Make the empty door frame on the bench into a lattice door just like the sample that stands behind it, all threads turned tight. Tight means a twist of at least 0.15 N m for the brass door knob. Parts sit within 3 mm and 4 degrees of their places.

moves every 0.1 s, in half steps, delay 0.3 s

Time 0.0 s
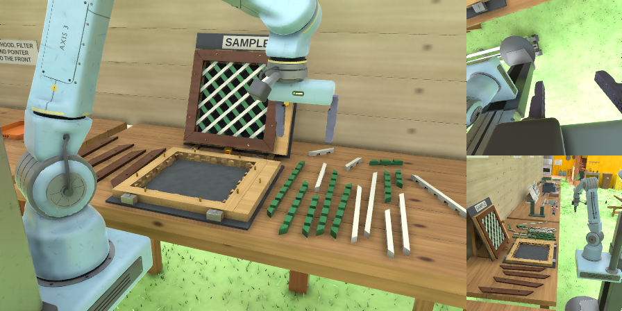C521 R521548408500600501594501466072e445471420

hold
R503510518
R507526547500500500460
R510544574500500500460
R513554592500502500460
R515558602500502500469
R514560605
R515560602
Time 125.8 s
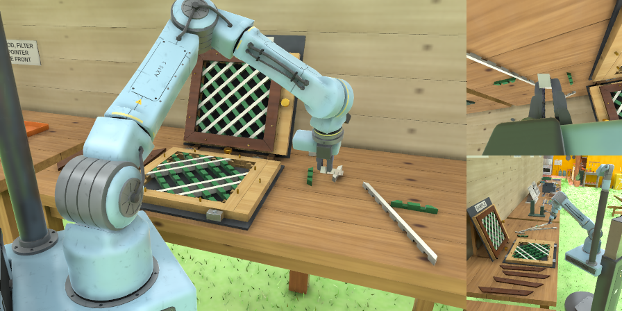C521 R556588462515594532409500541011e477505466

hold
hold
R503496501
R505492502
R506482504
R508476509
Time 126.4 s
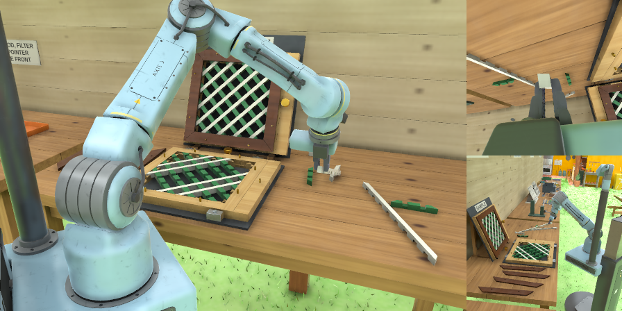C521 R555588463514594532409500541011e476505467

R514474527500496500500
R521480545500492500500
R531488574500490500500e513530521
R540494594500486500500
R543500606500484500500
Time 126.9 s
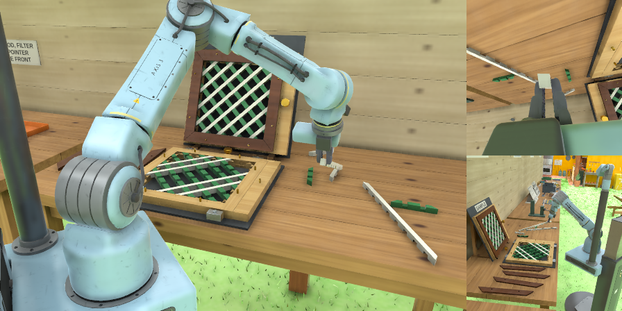C521 R557583467513594532408500539011e477504466

R545500605502484499500
R545498607502484499500
R545498605502486499500
R540498594502486499500
R535500583503488497500
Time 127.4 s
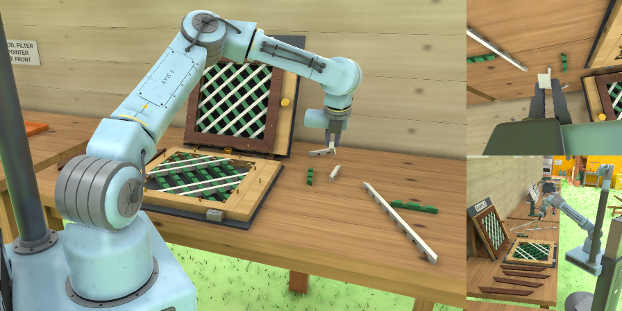C521 R569581493509594533403500526011e486517472

R527500564504490498500
R519500544502494499500
R510498524502496499500
hold
hold
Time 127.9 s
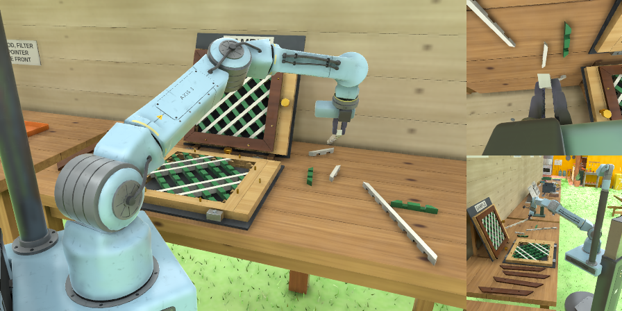C521 R577581514506594534401500516011e496528472

hold
hold
R501508497
R500518496
R499524498498500501500
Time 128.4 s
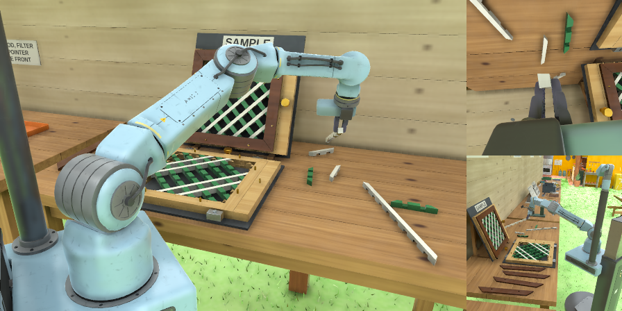C521 R578581517505594535401500514011e499531471

R499524498e499516509
R499520498500500500500
R498514496
R497508493
R495504487
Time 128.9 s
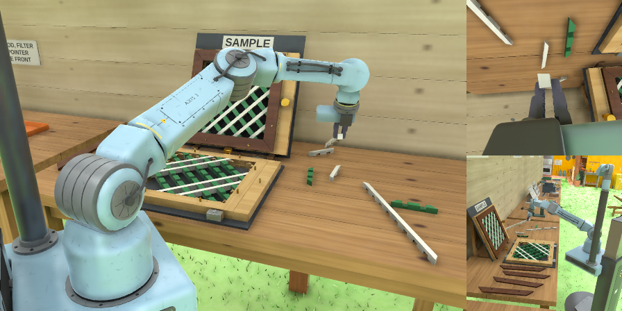C521 R578586516505594534401500515011e499533472

R488500477
R484498468
R483500466
R483500466
R483500464
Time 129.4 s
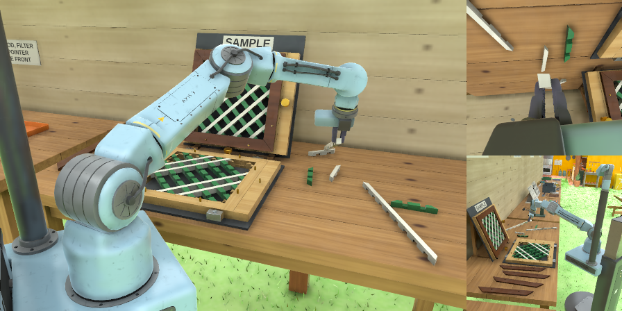C521 R576588512505594534401500514011e496531473

R484500463
R483500466
R484500468
R491500478
hold
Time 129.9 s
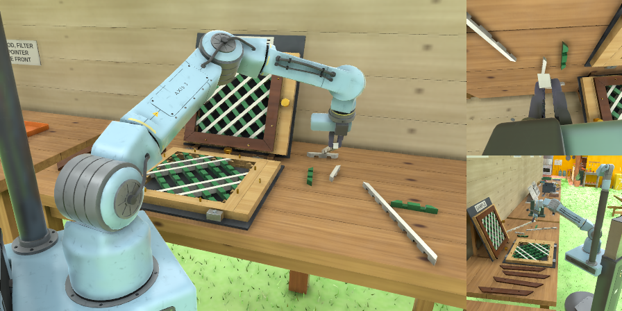C521 R571588501505594534401500514011e490522473

hold
hold
R492500486
R485500469e487486499
R482498462
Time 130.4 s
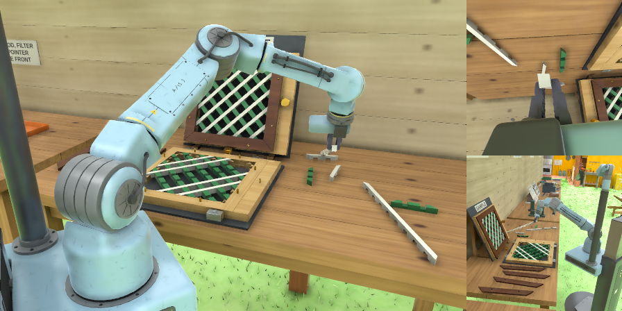C521 R570588499505594534401500515011e489520472

R483500464
R483498464
R483500464
R483500464
R483500466
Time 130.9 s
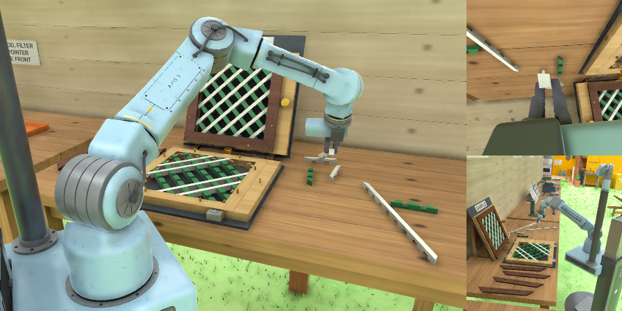C521 R566588490505594534401500515011e485515471

R490498481
hold
R499502498
hold
R500500500
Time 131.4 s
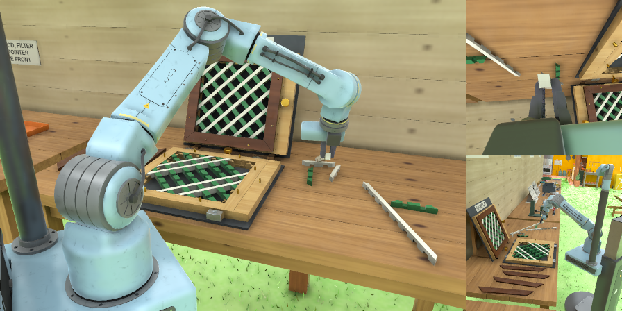C521 R562588483505594534401500515011e483511469

hold
R497500499
R485500491
R472500486
R466498482
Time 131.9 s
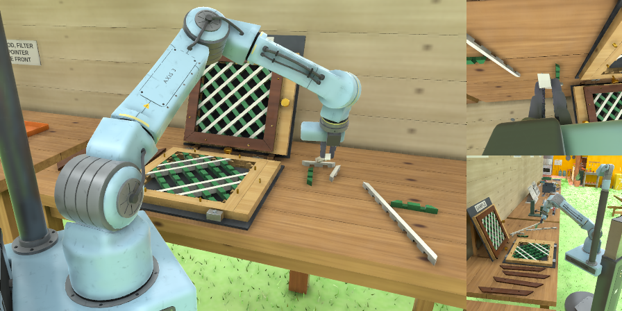C521 R562588483505594534401500515011e483511469

R464498483
R466500482
R470500485
R481500491
Re494502502
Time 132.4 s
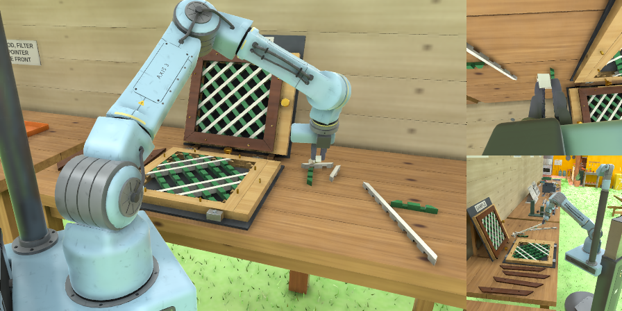C521 R555588479506594534401500515011e478507468

hold
hold
R503496501
R504492505
R504484509
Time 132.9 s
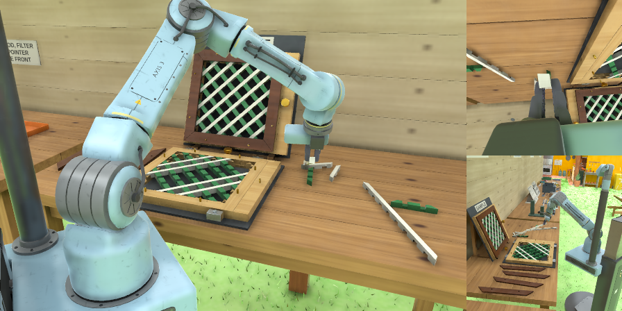C521 R551588477505594534401500515011e475505468

R502476506
R490476487508500499500
R474480463516500497500
R456486438527500497500
R446496423533502497500e501438430
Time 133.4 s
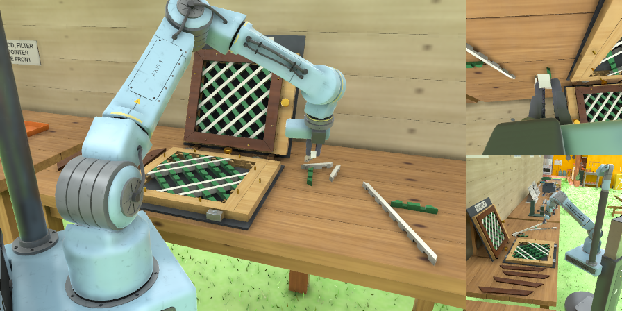C521 R551583478506593536401500515011e474502465

R445514417533502497500e518452434
R447536422531502496500e538474442
R459564439525500498500e564508471
R469586459519500498500e582542500
R482604473511500500500
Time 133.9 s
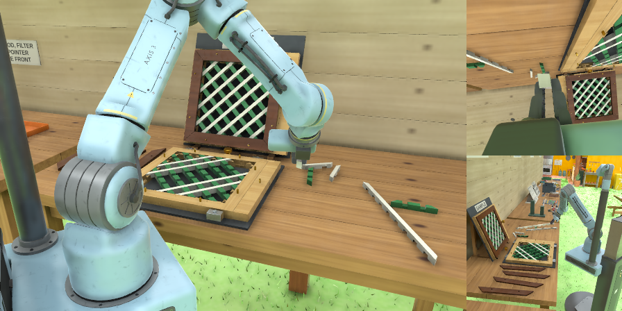C521 R539584460510581558401500516011e474490452

R488604483506500499500
R493598490
R496588495502500499500
R497566497
R499546498
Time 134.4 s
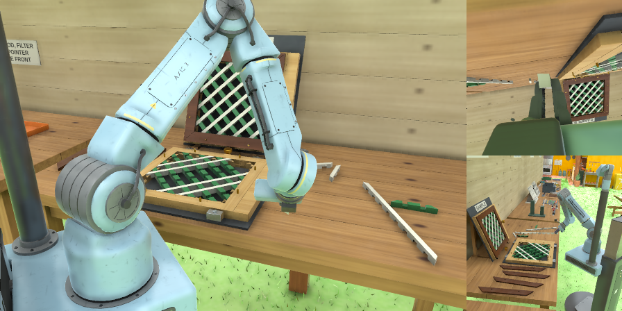C521 R533611451512572568401500517011e499506452

R500528500
R500516500
R500510500
R500506500
hold
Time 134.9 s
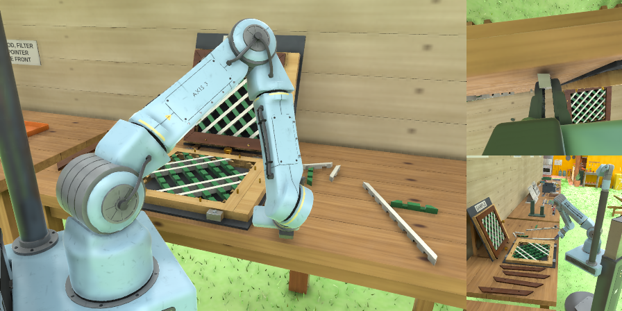C521 R533623451512572569401500517011e507517455

hold
R500504500500500500510
R500504500500500500508
hold
hold
R502500499
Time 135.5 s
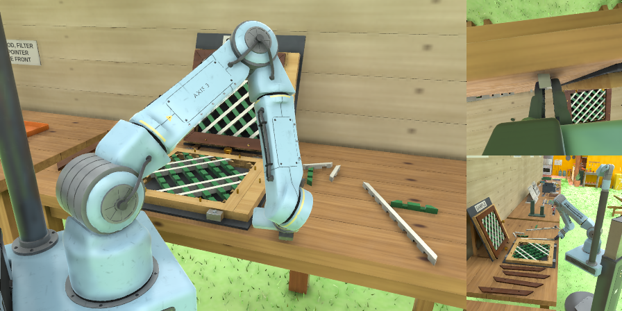C521 R533623451512571569401500517019e508518455

R504496500
R504488500
R502474499
R503456501498500501500e469462498
R504442509
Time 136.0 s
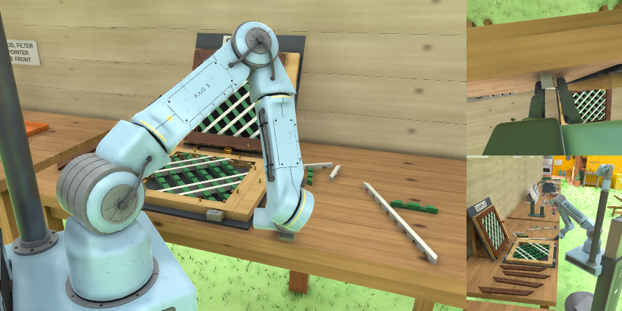C521 R534623451512572569401500517019e508517455

R512446534492500501504
R527464569484502503500
R537484597477502503500
R540496605476502504500
R540500605476502504500
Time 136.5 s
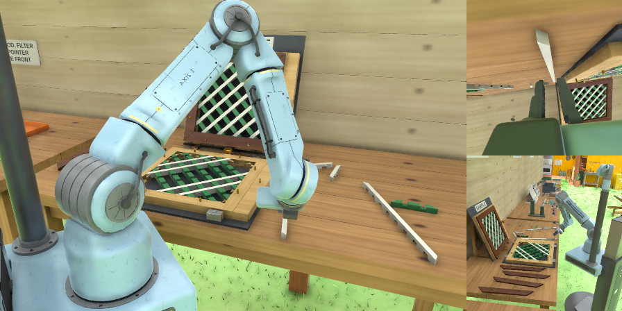C521 R537610458511576564401500517023e493507458

R540502605477504501500e448544561
R540504605477504501500e460554558
R541504606476502504500e473562553
R540504605476502504500
R539504603477502503500
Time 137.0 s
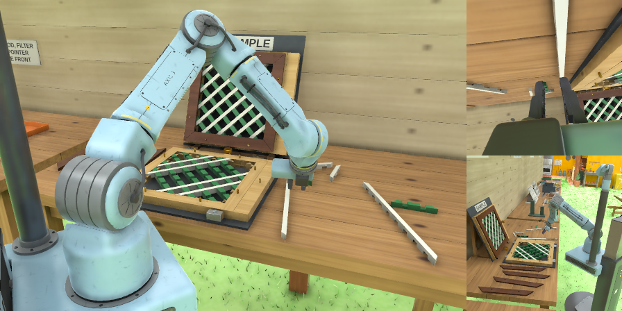C521 R547610486509589546402500519023e478516474

R536504595480502504500
R534504585482502503500
R532504580482502503500
R529506573484502503500
R526510561487502501500
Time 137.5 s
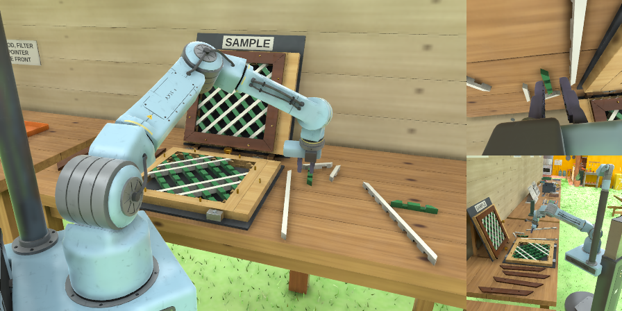C521 R557610511505596528402500520023e478530482

R520512552490502502500
R513522536493500503500
R506528515496500502500
R502520504
R503510501
